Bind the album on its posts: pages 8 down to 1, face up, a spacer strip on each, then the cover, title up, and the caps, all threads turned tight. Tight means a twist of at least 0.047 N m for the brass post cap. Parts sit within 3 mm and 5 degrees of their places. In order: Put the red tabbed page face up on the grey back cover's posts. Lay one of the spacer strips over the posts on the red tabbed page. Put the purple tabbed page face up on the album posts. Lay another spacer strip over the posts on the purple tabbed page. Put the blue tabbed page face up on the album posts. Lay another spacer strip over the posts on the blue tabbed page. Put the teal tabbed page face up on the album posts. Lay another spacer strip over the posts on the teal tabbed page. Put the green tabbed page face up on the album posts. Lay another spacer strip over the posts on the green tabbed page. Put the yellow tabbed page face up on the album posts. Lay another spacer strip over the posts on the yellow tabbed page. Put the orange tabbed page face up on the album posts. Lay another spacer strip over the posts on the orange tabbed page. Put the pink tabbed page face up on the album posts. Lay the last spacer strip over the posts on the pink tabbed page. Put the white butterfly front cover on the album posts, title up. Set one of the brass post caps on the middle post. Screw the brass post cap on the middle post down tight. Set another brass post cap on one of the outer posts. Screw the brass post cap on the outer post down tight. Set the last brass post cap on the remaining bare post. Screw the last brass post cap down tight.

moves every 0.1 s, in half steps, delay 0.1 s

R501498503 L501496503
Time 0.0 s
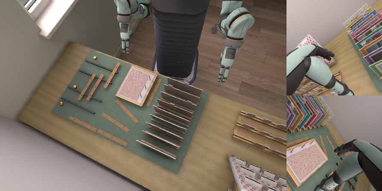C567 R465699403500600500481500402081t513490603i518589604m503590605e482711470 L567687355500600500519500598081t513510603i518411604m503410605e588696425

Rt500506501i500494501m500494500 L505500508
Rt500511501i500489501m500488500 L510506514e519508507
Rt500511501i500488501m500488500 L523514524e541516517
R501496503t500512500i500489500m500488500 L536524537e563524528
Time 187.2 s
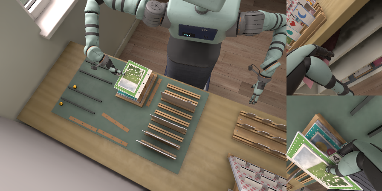C567 R452738382589511457492599509000t513532605i518545606m503546605e426675465 L634777361500600501526499597081t513510603i518411604m503410605e674730449

R504508500t502513495m501495497
R502510501
R501510503
R501510503
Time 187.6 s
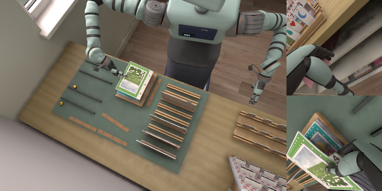C567 R453741381589511457492599509000t513532605i518545606m504546605e426675463 L634777361500600501526499597081t513510603i518411604m503410605e674730449

R502510501
R502506501
R502502501
hold
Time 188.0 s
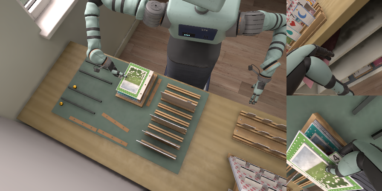C567 R453743381589511457492599509000t513532605i518545606m504546605e426675461 L634777361500600501526499597081t513510603i518411604m503410605e674730449

Rm500496498
hold
hold
R501494503
R501490503
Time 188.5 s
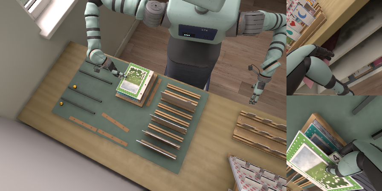C567 R453744381589511457492599509000t513532605i518545606m504546605e425675461 L634777361500600501526499597081t513510603i518411604m503410605e674730449

R501486503
R501482503497502501500
R502484501
R502488501
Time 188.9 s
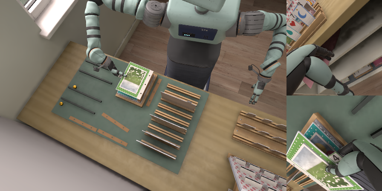C567 R453741382589511456492599509000t513532605i518545606m504546605e426675463 L634777361500600501526499597081t513510603i518411604m503410605e674730449

R500496500
R500504500
R501508503
R501510503
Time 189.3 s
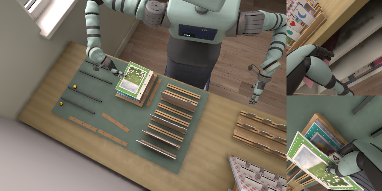C567 R453741381589511456492599508000t513532605i518545606m504546605e426675463 L634777361500600501526499597081t513510603i518411604m503410605e674730449

R502508501
R502504501
hold
hold
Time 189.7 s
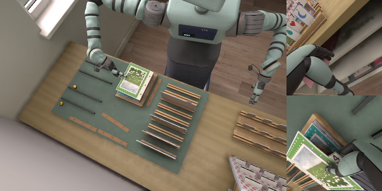C567 R453743381589511456492599508000t513532605i518545606m504546605e426675462 L634777361500600501526499597081t513510603i518411604m503410605e674730449

hold
R501498503500502500500t501507498i499496499m500498499
R499502502t499500500i500499500m500499500
R499506502t500499500i500501500m500501500
R499506502t500498500i500501500m500502500
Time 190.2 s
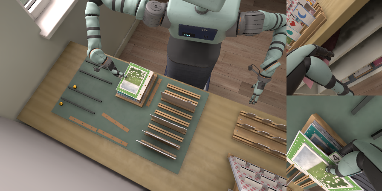C567 R453744382589511455492599508002t513532605i518546606m504546605e426675462 L634777361500600501526499597081t513510603i518411604m503410605e674730449

R501504503t500498500i500502500m500503500
Ri500502500
hold
R502496501
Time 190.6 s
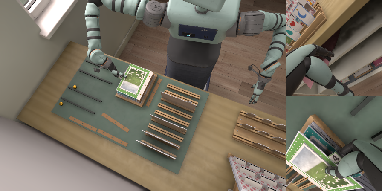C567 R453745382589511455492599508006t512529605i518547606m504549605e425675461 L634777361500600501526499597081t513510603i518411604m503410605e674730449

hold
hold
hold
R499496502
